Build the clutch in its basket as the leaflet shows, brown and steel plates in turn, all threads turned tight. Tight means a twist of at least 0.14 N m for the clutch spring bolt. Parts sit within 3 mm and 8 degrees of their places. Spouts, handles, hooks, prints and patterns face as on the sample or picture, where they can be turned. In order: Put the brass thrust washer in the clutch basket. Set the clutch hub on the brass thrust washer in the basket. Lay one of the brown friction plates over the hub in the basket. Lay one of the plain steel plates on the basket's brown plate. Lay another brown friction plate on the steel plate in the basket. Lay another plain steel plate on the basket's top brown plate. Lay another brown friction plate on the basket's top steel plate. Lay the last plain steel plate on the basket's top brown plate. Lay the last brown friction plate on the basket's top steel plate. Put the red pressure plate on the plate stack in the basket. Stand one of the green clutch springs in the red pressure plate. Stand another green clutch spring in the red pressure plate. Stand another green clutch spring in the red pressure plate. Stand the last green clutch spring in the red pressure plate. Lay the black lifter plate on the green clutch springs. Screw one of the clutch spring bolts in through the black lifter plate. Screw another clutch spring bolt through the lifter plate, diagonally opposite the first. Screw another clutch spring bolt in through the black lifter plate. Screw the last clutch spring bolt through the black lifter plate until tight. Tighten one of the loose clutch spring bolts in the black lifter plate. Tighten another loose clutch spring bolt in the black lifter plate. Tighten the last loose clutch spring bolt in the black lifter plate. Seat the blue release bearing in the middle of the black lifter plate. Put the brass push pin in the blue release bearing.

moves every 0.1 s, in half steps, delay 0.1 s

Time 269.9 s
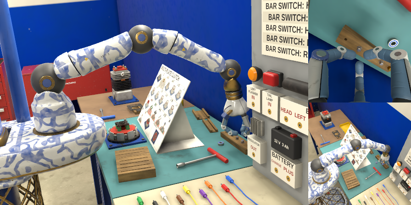C515 R571616550515599505460502592018t500483633i515509633m485508632e488522546

R507526502497494505500
R509534502498494507500
R507532502497494505500
R502524501t500503500i498498500m502499500
R500516500t500502499i498498499m502499499
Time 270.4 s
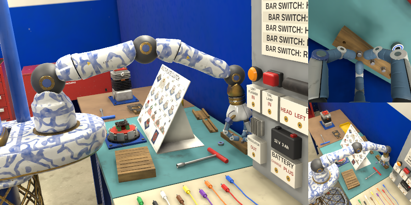C515 R573622551510599503456502590018t500483633i515509633m485508632e490532545

R500510500500500500500t500505498i494497497m506497497
Rt500501500i499500500m501500500
Rt500503499i496498498m503498498
Rt500499501i502501501m499501502
Rt500504501i497498501m503499502
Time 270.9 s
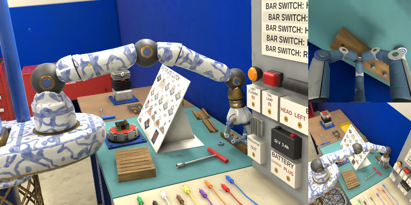C515 R573625551510599503455502589010t500487632i511506631m489506631e491534545

hold
Rt500504500m504498500
Rt500501499i498499498m502498498
Rt500504496i494496494m506496494
Rt500507494i490494491m510494491
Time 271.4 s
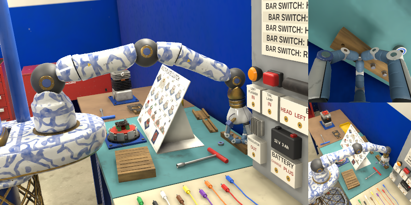C515 R573625551510599503455502589007t500489633i510506633m490506633e491534545

hold
hold
R500494500m509495494
R500488500
R496476499i489494492
